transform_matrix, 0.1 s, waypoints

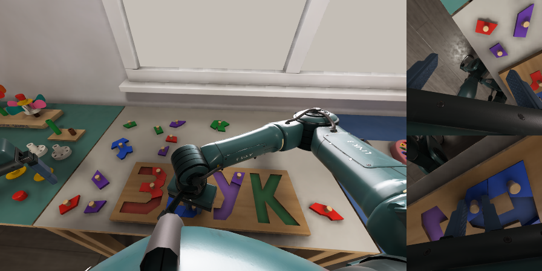R 295 -24 33, 1 0 -100, 51 86 0, 24. L 337 347 169, -1 0 -100, 48 -88 0, 110. Base. Camera 110 -15 489, 71 -14 -69, -19 -98 0
right matrix: -0.860 0.510 0.013 0.295 0.510 0.860 -0.004 -0.024 -0.013 0.003 -1.000 0.033; gripper: 0.024
left matrix: 0.875 0.483 -0.005 0.337 0.483 -0.875 0.003 0.347 -0.003 -0.005 -1.000 0.169; gripper: 0.110
base: 0.000 0.000 0.000

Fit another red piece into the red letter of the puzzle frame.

right matrix: -0.860 0.509 0.013 0.295 0.509 0.861 -0.004 -0.024 -0.014 0.003 -1.000 0.043
left matrix: 0.875 0.483 -0.005 0.337 0.483 -0.875 0.003 0.347 -0.003 -0.005 -1.000 0.170
